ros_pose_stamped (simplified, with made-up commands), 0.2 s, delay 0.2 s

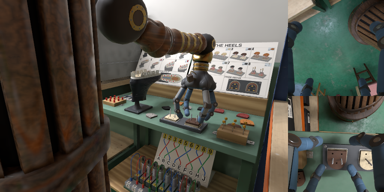R 376 -323 62, -20 6 -98, 87 47 -15, 91, tips 0 -55 179, 55 0 179, 0 56 179, -56 0 179. L 348 353 277, 0 0 -100, 0 -100 0, 195, tips 0 110 179, 110 0 179, 0 -110 179, -110 0 179. Base. Camera -295 -320 321, 92 29 -27, 30 -96 0
right_pose: {position: {x: 0.3757, y: -0.3228, z: 0.0622}, orientation: {x: -0.514, y: -0.851, z: 0.027, w: 0.104}}
right_gripper: {position: 0.0913}
right_thumb: {thumb_x: 0.0000, thumb_y: -0.0551, thumb_z: 0.1789}
right_index: {index_x: 0.0552, index_y: 0.0000, index_z: 0.1791}
right_middle: {middle_x: -0.0002, middle_y: 0.0558, middle_z: 0.1787}
right_ring: {ring_x: -0.0556, ring_y: 0.0000, ring_z: 0.1790}
left_pose: {position: {x: 0.3478, y: 0.3531, z: 0.2771}, orientation: {x: 1.000, y: -0.001, z: 0.002, w: 0.001}}
left_gripper: {position: 0.1954}
left_thumb: {thumb_x: 0.0000, thumb_y: 0.1097, thumb_z: 0.1789}
left_index: {index_x: 0.1098, index_y: 0.0000, index_z: 0.1788}
left_middle: {middle_x: 0.0000, middle_y: -0.1098, middle_z: 0.1788}
left_ring: {ring_x: -0.1098, ring_y: 0.0000, ring_z: 0.1788}
base: {forward: 0.0000, left: 0.0000, turn_left: 0.000}

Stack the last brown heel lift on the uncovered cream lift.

right_pose: {position: {x: 0.4187, y: -0.3693, z: 0.0871}, orientation: {x: -0.310, y: -0.949, z: 0.015, w: 0.064}}
right_gripper: {position: 0.0919}
right_thumb: {thumb_x: 0.0000, thumb_y: -0.0551, thumb_z: 0.1790}
right_index: {index_x: 0.0549, index_y: 0.0000, index_z: 0.1785}
right_middle: {middle_x: -0.0004, middle_y: 0.0566, middle_z: 0.1786}
right_ring: {ring_x: -0.0555, ring_y: 0.0001, ring_z: 0.1790}
left_pose: {position: {x: 0.3477, y: 0.3530, z: 0.2771}, orientation: {x: 1.000, y: -0.001, z: 0.002, w: 0.001}}
left_thumb: {thumb_x: 0.0000, thumb_y: 0.1098, thumb_z: 0.1788}
left_index: {index_x: 0.1099, index_y: 0.0000, index_z: 0.1788}
left_middle: {middle_x: 0.0000, middle_y: -0.1099, middle_z: 0.1788}
